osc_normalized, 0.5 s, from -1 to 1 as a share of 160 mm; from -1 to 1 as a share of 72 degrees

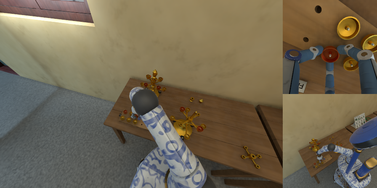R 361 397 32, 0 0 -100, -15 99 0, 32, tips 0 -24 146, 21 13 146, -20 11 145. Base. Camera 8 185 828, 57 28 -78, 44 -90 0

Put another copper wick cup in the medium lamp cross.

[0.002, -0.108, 0.259, 0.000, 0.000, 0.000, 0.75, 0.000, -0.016, 0.000, 0.027, 0.004, 0.005, -0.026, 0.015, 0.009, 0.000, 0.000, 0.000]
